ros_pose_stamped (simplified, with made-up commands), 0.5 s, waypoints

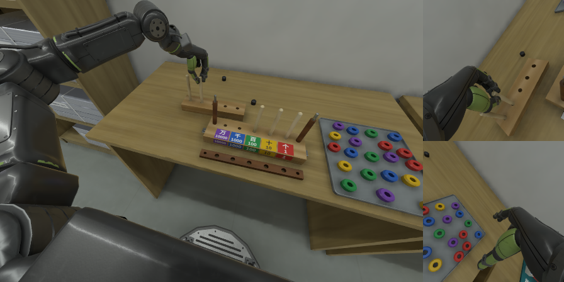R 538 -501 1014, 1 0 -100, 94 35 1, 96, tips 15 -12 123, 23 106 124, 6 106 125, -10 40 66, -21 39 60. L 578 210 937, 8 -5 -100, -86 49 -10, 2, tips 16 -37 124, 24 -56 126, 7 -52 125, -10 -40 63, -21 -40 57. Base. Camera 95 21 1224, 60 18 -78, 29 -96 0
right_pose: {position: {x: 0.5375, y: -0.5006, z: 1.0135}, orientation: {x: 0.571, y: 0.821, z: 0.004, w: 0.005}}
right_gripper: {position: 0.0960}
right_thumb: {thumb_x: 0.0152, thumb_y: -0.0123, thumb_z: 0.1230}
right_index: {index_x: 0.0232, index_y: 0.1055, index_z: 0.1243}
right_middle: {middle_x: 0.0062, middle_y: 0.1063, middle_z: 0.1253}
right_ring: {ring_x: -0.0096, ring_y: 0.0399, ring_z: 0.0665}
right_little: {little_x: -0.0214, little_y: 0.0394, little_z: 0.0599}
left_pose: {position: {x: 0.5778, y: 0.2103, z: 0.9366}, orientation: {x: -0.502, y: 0.864, z: -0.044, w: 0.023}}
left_gripper: {position: 0.0025}
left_thumb: {thumb_x: 0.0156, thumb_y: -0.0365, thumb_z: 0.1241}
left_index: {index_x: 0.0236, index_y: -0.0557, index_z: 0.1256}
left_middle: {middle_x: 0.0068, middle_y: -0.0523, middle_z: 0.1252}
left_ring: {ring_x: -0.0100, ring_y: -0.0404, ring_z: 0.0631}
left_little: {little_x: -0.0212, little_y: -0.0397, little_z: 0.0566}
base: {forward: 0.0000, left: 0.0000, turn_left: 0.000}

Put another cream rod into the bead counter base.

right_pose: {position: {x: 0.5374, y: -0.5003, z: 1.0138}, orientation: {x: 0.571, y: 0.821, z: 0.004, w: 0.006}}
right_thumb: {thumb_x: 0.0149, thumb_y: -0.0120, thumb_z: 0.1231}
right_index: {index_x: 0.0226, index_y: 0.1057, index_z: 0.1242}
right_middle: {middle_x: 0.0055, middle_y: 0.1063, middle_z: 0.1253}
right_ring: {ring_x: -0.0096, ring_y: 0.0399, ring_z: 0.0670}
right_little: {little_x: -0.0210, little_y: 0.0386, little_z: 0.0606}
left_pose: {position: {x: 0.5589, y: 0.1772, z: 0.9879}, orientation: {x: -0.502, y: 0.864, z: -0.044, w: 0.023}}
left_gripper: {position: 0.0000}
left_thumb: {thumb_x: 0.0169, thumb_y: -0.0496, thumb_z: 0.1197}
left_index: {index_x: 0.0219, index_y: -0.0467, index_z: 0.1227}
left_middle: {middle_x: 0.0058, middle_y: -0.0477, middle_z: 0.1232}
left_ring: {ring_x: -0.0099, ring_y: -0.0414, ring_z: 0.0577}
left_little: {little_x: -0.0210, little_y: -0.0405, little_z: 0.0526}
base: {forward: -0.0005, left: 0.0002, turn_left: 0.001}
